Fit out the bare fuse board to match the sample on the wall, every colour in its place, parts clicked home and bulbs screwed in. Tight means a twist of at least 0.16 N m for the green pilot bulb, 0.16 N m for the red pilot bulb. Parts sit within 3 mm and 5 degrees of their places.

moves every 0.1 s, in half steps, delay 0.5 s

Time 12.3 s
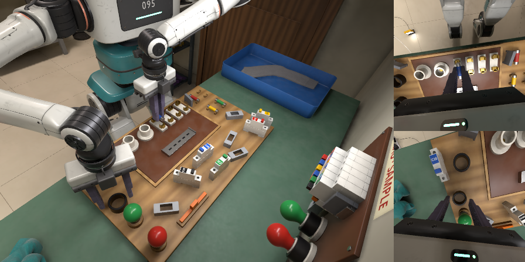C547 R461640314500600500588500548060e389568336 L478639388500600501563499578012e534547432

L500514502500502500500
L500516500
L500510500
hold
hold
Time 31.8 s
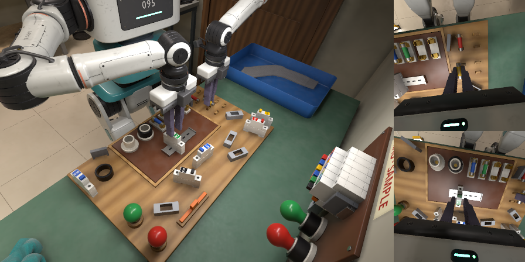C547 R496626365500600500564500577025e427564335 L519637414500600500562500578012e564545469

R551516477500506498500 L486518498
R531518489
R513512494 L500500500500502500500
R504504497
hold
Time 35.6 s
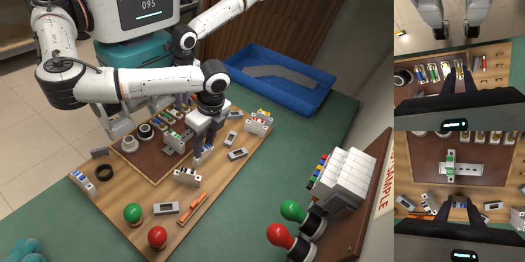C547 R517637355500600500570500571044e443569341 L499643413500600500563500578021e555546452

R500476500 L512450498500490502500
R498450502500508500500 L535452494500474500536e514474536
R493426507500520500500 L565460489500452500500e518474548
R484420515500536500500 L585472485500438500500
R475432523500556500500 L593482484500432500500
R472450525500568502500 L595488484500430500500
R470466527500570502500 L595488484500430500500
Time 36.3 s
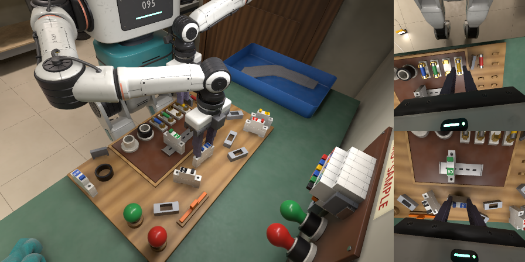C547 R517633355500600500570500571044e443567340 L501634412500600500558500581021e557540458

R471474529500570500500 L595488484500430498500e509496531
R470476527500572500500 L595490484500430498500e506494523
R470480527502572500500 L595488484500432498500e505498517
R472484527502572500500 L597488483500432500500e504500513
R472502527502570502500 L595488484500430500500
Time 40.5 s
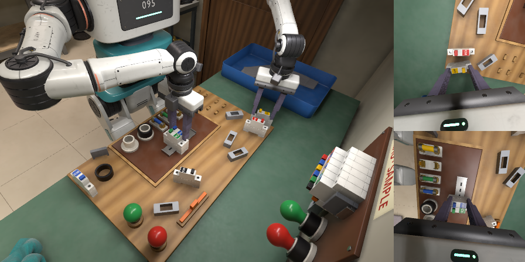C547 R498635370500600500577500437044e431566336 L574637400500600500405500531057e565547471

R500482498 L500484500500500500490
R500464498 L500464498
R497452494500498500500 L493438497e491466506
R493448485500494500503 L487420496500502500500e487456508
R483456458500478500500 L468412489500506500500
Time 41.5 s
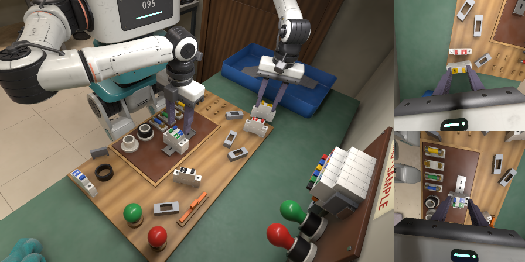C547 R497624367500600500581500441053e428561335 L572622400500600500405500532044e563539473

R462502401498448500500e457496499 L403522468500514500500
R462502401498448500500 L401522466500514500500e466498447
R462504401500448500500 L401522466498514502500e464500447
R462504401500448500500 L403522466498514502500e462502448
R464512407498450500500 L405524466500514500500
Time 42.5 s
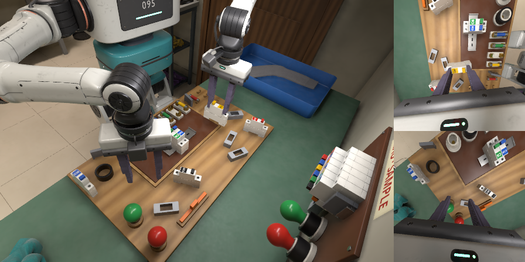C547 R477622315500600501596500529056e405562333 L523620382500600500416500554044e547534449

L491520495
hold
hold
hold
L495500497
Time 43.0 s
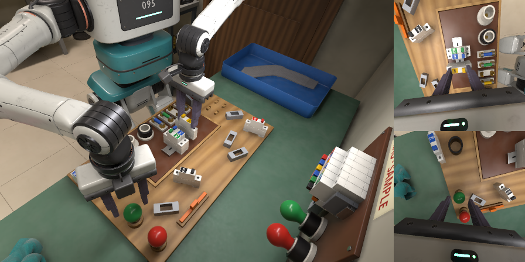C547 R473628304500600501588500548056e404565333 L503629375500600501422499563044e538540437

L493504493
L493506493500502500500
L495506493
L497510494
L500516498
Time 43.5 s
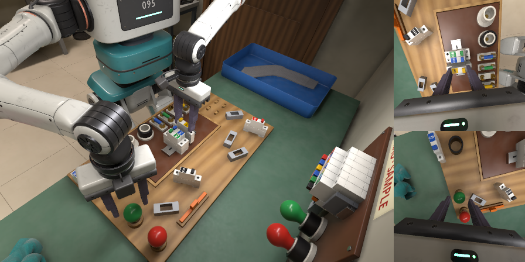C547 R473627304500600500588500547056e404564333 L502631375500600500422500563044e537541437

L500520500
L500520500
L500522500
R500504498 L500530500
R502516498 L500530500500500500500
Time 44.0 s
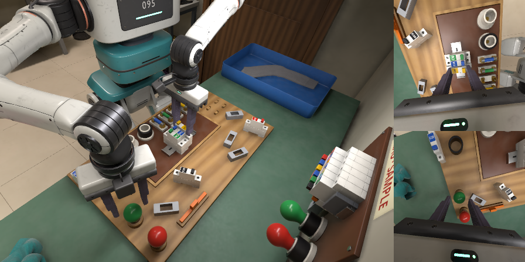C547 R473627304500600500588500547056e404564333 L501634373500600500422499563044e536543435

R501528496
R503538495 L500520500
R504542497 L500510500
R502540500 L500502500
R500530498 L500498500
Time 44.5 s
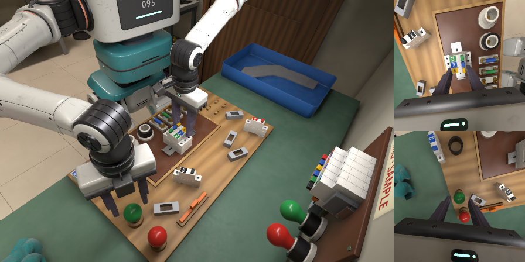C547 R473628305500600500588500547056e404565333 L501635373500600500422500563044e536544435

R500518498 L500496500
hold
hold
hold
L500500500
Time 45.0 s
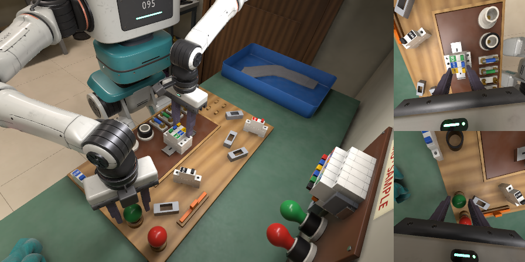C547 R474638304500600500588500547056e404569333 L501635373500600500422500563044e536544435

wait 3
R498500500500500500495 L500500500500500500510
L500500500500500500509
hold
hold
R502500502500500500495
hold
R500500500500500500495
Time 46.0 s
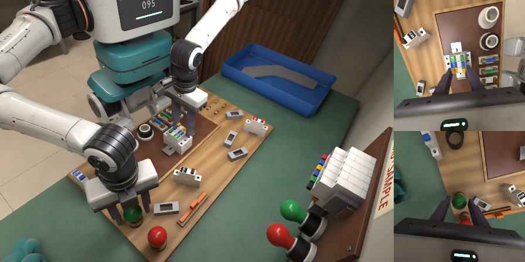C547 R473639304500600500588500547056e404569333 L501635373500600500422500563044e536544435

hold
R500500500500500500495
R500500500
R500494500 L500492500
R500478500 L500474500
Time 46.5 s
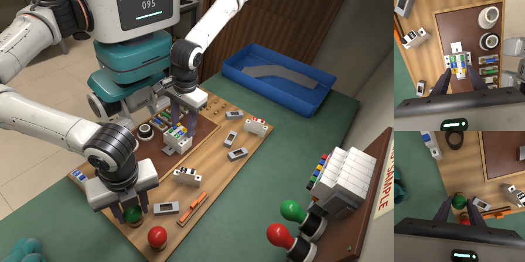C547 R474639304500600500588500547043e404569333 L501635373500600500422500563053e536544435

R500458502 L500454502
R499444504500498500500 L502444502
R498444521500490500500 L514452502500498500495
R497452553500474500500 L539472501500494500500
R496466582500462500500 L566496505500490500500
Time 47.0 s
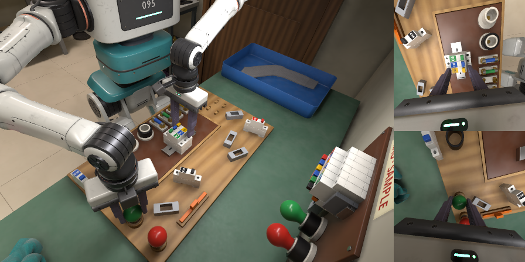C547 R474637304500600500588500547043e404568333 L501633373500600500422500563053e536542435

R495478598500454500500 L588518507500488500500
R494488609502450502500 L601532507500486500495
R495494611502448502500 L603540507500486500500
R495494612502448502500 L599544507500486500495
R493494613502448502500 L592548506500486500500
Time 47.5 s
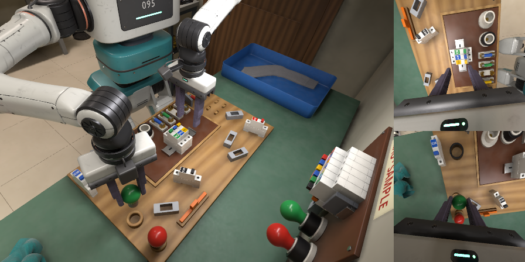C547 R473624315501600499579500562043e400564333 L509623374500600500420500560048e540538440

R493494613502448502500e510488498 L578548505500488498500
R495496612502448500500e518490497 L551544503500492498500
R495498611502448500500e532496496 L527532501
R494506607502450502500e542500495 L510516500
R496516592502456502500e542502495
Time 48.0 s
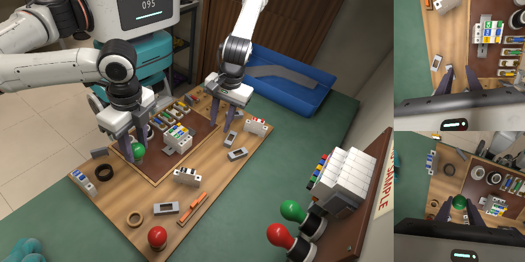C547 R471621344500600499541501591043e397564334 L536634376499600500413499549038e551546447

R498526561502472500500
R499528531502486500500
R500516510
R501504504
hold
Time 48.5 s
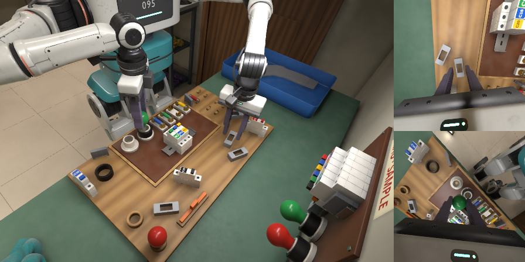C547 R469622372500600499496501600043e406562333 L543641377500600500411500546038e553551447

hold
R498504498
R498508498
R500512500
R500516500
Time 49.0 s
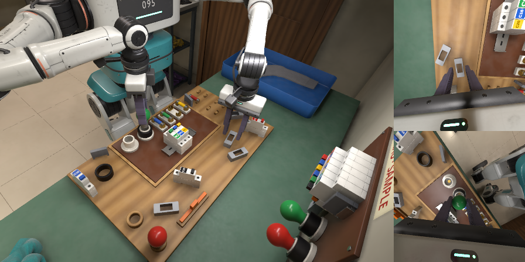C547 R469626377500600500490500599043e408564333 L543641377500600500411500546038e553550447

R500520500
R500520500500508500500
R500514500500546500500
R500506500500586500500
R500504500500606500500e500498498
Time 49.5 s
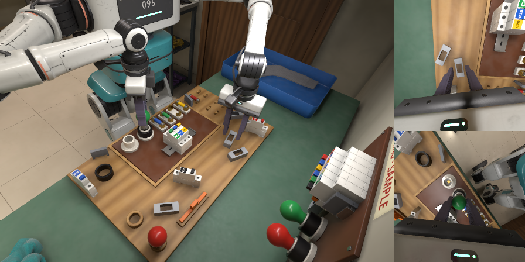C547 R469628377500600500490500599043e408565333 L543641377500600500411500546038e553550447

R500504500500612500500
R500504500500612500500
R500504500502612500500
R500504500502612500500e500498500
R500504500500612500500
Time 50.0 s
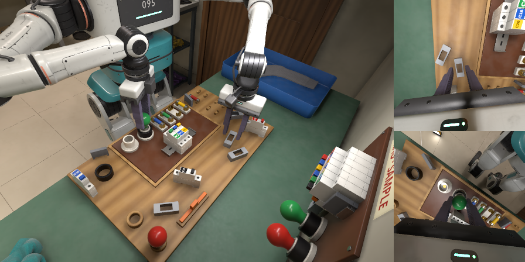C547 R469631376500600500542500591043e408566333 L543641377500600500411500546038e553550447

R500504500500612500500
R500504500500612500500
R498504500500612500500e498496498
R498504500500612500500
R498504500500612500500
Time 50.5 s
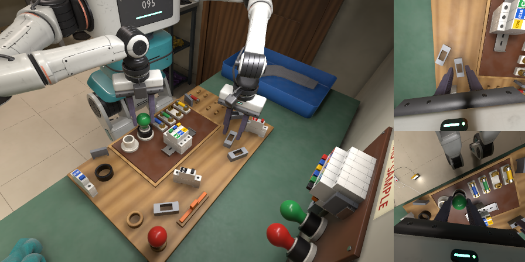C547 R469631377500600500600500510043e408566333 L543641377500600500411500546038e553550447

R498504500500612500500
R498504500500610500500e498496500 Le498500500
R498504500500610500500
R498504500500612500500
R498504500500612500500
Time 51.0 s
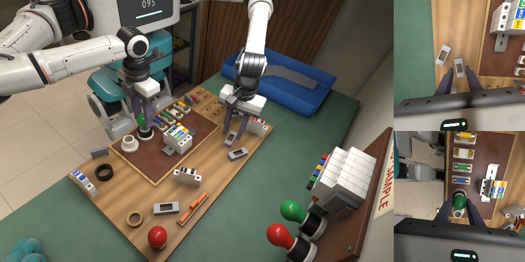C547 R469631377500600500559500419043e408566333 L543641377500600500411500546038e553550447

R498504500500612500500
R498504500500612500500e502496502
R498504500500612500500
R498504500500612500500
R498504500502612500500
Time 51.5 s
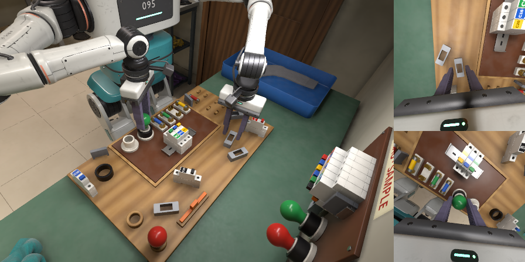C547 R469631376500600500460500408043e408566333 L543641377500600500411500546038e552550447

R498504500502612500500e500498502
R498504500500612500500
R498504500500604500500
R500502500500564500500
R500502500500524500500
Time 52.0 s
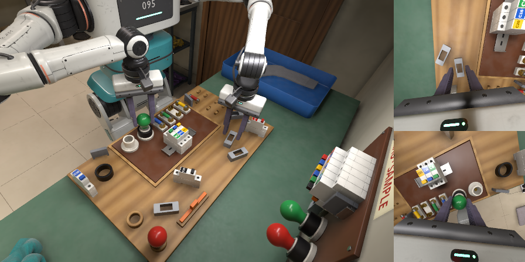C547 R469631376500600500401500488043e408566333 L543641377500600500411500546038e552550447

hold
hold
R500502500500498500510
R500502500500498500509
hold
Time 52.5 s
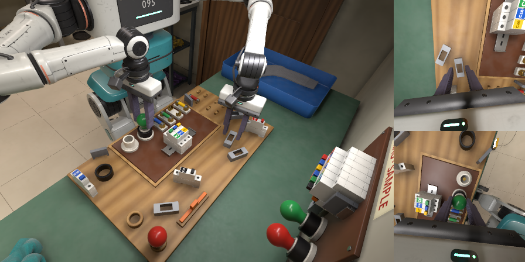C547 R469632376500600500417500555043e408565333 L543641377500600500411500546038e552550447

hold
R500502500500492500500
R500500500500454500500
R500500500500414500500e500494500 Le498500500
R500500500500394500500
R500498500500390500500
R500498500500390500500
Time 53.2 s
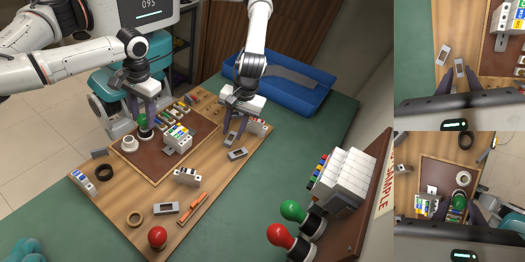C547 R469632376500600500416500555052e408566333 L543641377500600500411500546038e552550447

R500500500500392500500
R500500500500392500500e502496502
R500500500500390500500
R500500500500390500500
R500500500500390500500
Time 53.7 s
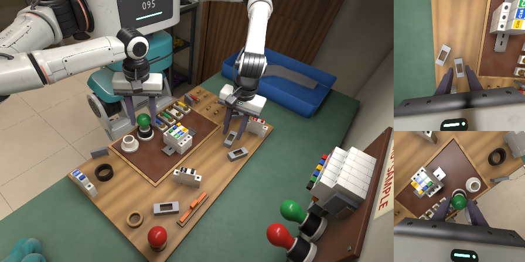C547 R469632376500600500403500474052e408566333 L543641377500600500411500546038e552550447

R500500500500390500500e500500500
R500500500500392500500
R500502500500392500500
R500502500500390500500
R500500500500390500500e500498498
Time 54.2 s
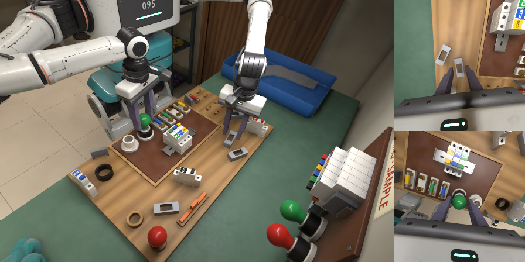C547 R469632376500600500472500404052e408566333 L543641377500600500411500546038e552550447

R500500500500390500500
R500500500500392500500
R500500500500392500500
R500500500500390500500e502496500
R500500500500390500500
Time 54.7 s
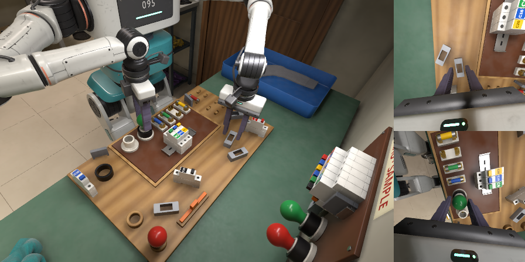C547 R469632377500600500568500427052e408566333 L543641377500600500411500546038e552550447

R500500500500390500500
R500500500500390500500
R500500500500392500500
R500500500498392500500e502496500 Le500502500
R500500500498390500500
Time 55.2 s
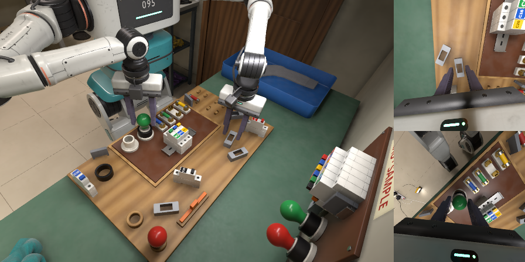C547 R469632377500600500598500520052e408566333 L543641377500600500411500546038e552549447

R500498500500398500495
R500500500500436500500
hold
hold
R500500500500500500495
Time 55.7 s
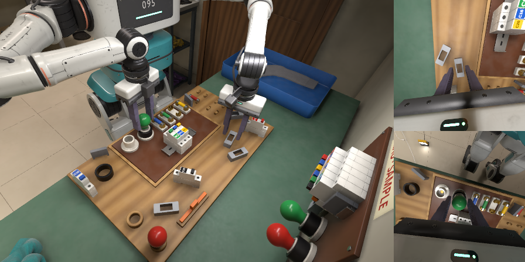C547 R469632377500600500533500594052e408566333 L543641377500600500411500546038e552550447

hold
R500500500500500500495
hold
R500500500500508500495
R500500500500546500500
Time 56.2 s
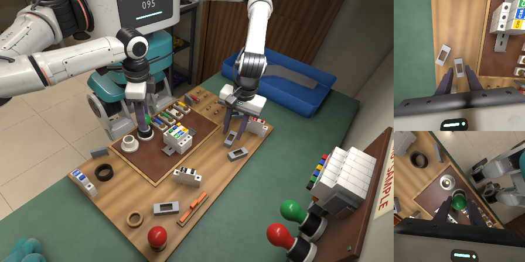C547 R469632376500600500495500600043e408567333 L543641377500600500411500546038e552550447

R500500500500586500500e500496498
R500500500500606500500
R500500500500610500500
R500500500500610500500
R500500500502608500500e500496500
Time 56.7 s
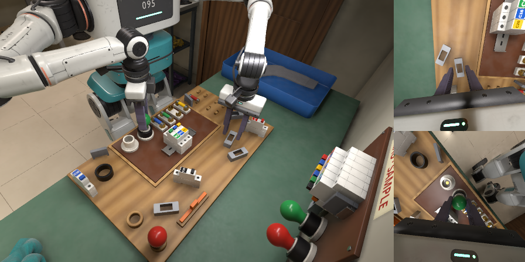C547 R469632376500600500502500600042e408567333 L543641377500600500411500546038e552550447

R500500500502608500500
R500500500500610500500
R500500500500610500500
R500500500500610500500e498494498
R498500500500610500500
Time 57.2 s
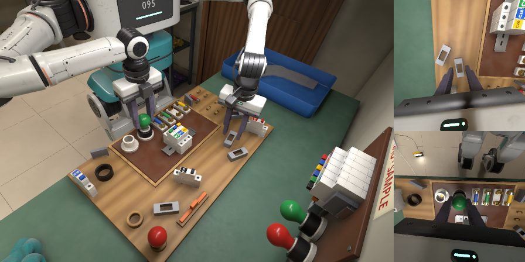C547 R469632377500600500584500554042e408567333 L543641377500600500411500546038e552550447

R498500500500610500500
R498500500500610500500
R498500500500610500500
R498500500500610500500e500496498
R498500500500610500500
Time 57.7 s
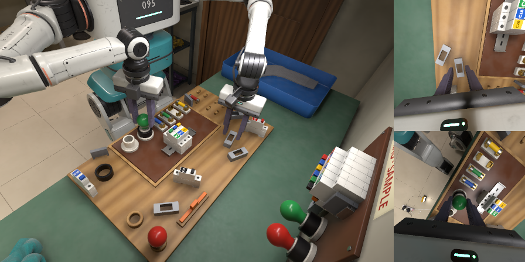C547 R469632377500600500590500456042e408566333 L543641377500600500411500546038e552549447

R498500500500610500500
R498500500500608500500e500496498
R498500500500608500500
R498500500500610500500
R498500500500610500500
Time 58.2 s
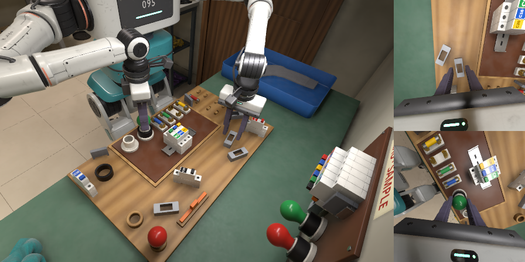C547 R469632376500600500508500400042e408566333 L543641377500600500411500546038e552550447

R498500500500610500500e502496500
R498500500500610500500
R498500500500610500500
R498500500500610500500e500496500 Le498500500
R500500500500602500500
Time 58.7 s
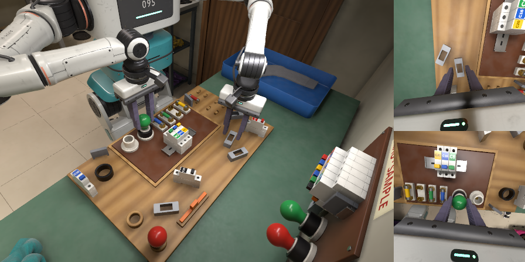C547 R469633376500600500419500442042e408566333 L543641377500600500411500546038e552549447

R500500500500564500500
hold
hold
R500498500500500500500
R500498500500500500510
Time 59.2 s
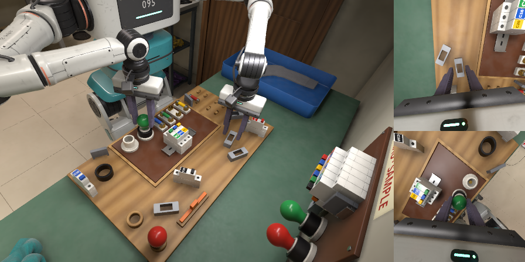C547 R469633376500600500408500539042e408565333 L543641377500600500411500546038e552549447

hold
hold
hold
R500500500500492500500
R500500500500454500500
R500500500500414500500
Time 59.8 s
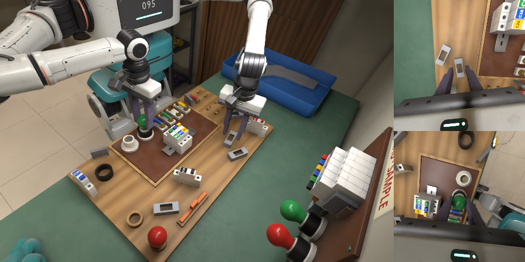C547 R469633376500600500417500555046e408566333 L543641376500600500411500546038e552549447

R500500500500396500500
R500502500500392500500e502496502
R500502500500390500500
R500500500500390500500
R500500500500392500500
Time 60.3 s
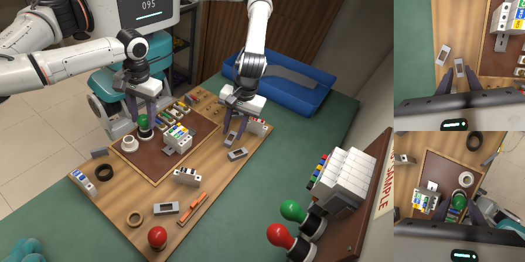C547 R469632376500600500403500525052e408566333 L543641377500600500411500546038e552549447

R500500500500392500500
R500500500500390500500e498496500
R500500500500390500500
R500500500500390500500
R500500500500390500500
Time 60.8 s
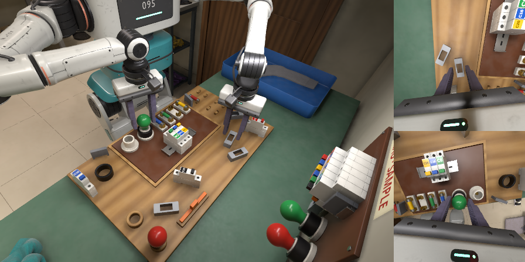C547 R469633376500600500428500430052e408566333 L543641377500600500411500546038e552549447

R500500500500392500500
R500500500500392500500e498498498
R500500500500390500500
R500500500500390500500
R500500500500392500500
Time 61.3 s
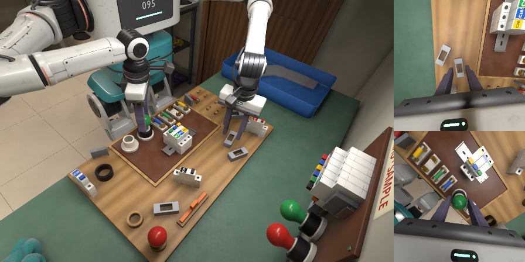C547 R469633376500600500523500403052e408566333 L543641377500600500411500546038e552549447

R500500500500392500500e502498500
R500500500500390500500
R500500500500390500500
R498500500500390500500e502498500
R500500500500390500500
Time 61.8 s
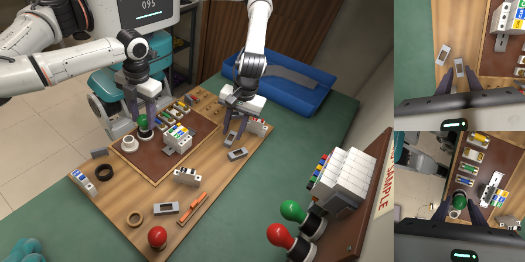C547 R469633376500600500595500469052e408567333 L543641377500600500411500546038e552549447

R500500500500392500500
R500500500500392500500
R500500500498390500500e504496499
R500500500498398500495
R500500500500436500500
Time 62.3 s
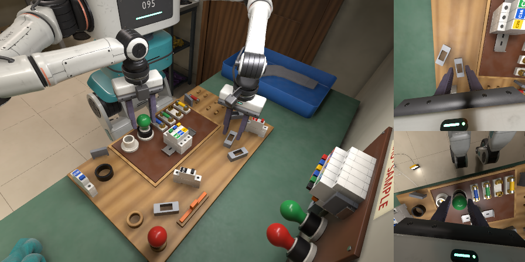C547 R469633376500600500575500566052e407567333 L543641377500600500411500546038e552549447

R500500500
hold
hold
R500500500500500500495
hold
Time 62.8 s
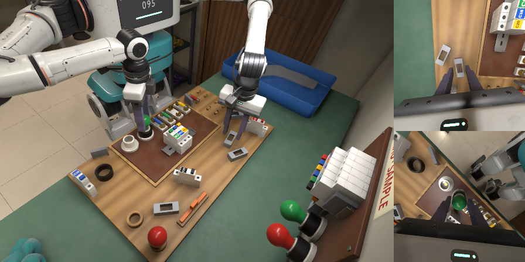C547 R469633377500600500497500600052e408567333 L543641377500600500411500546038e552549447

R500500500500500500495
hold
R500500500500500500495
R500500500500508500500
R500500500500548500500
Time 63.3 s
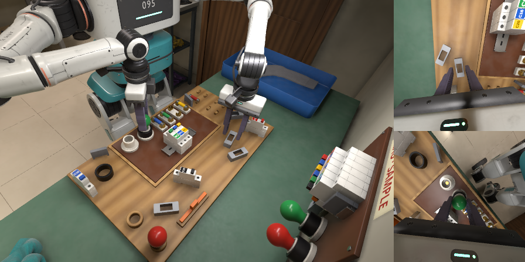C547 R469633376500600500496500600043e408567333 L543641377500600500411500546038e552549447

R500500500500590500500
R500500500500610500500e502496500
R500500500500614500500
R500500500500616500500
R500500500500616500500
R500500500500614500500e500496498
R500500500500614500500
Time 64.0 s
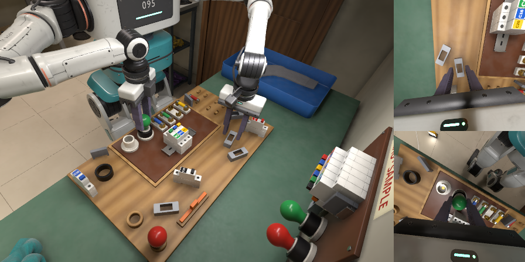C547 R469633377500600500550500587042e408567333 L543641377500600500411500546038e552549447

R500500500500616500500
R500500498500616500500
R498500500500616500500e498496498
R498500500500616500500
R498500500500614500500
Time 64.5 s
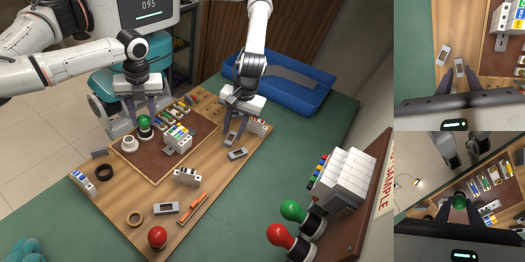C547 R469633377500600500600500497042e408567333 L543641377500600500411500546038e552549447

R498500500500614500500e498498498
R498500500500614500500
R498500500500616500500
R498500500500616500500e498498498
R498500500500614500500
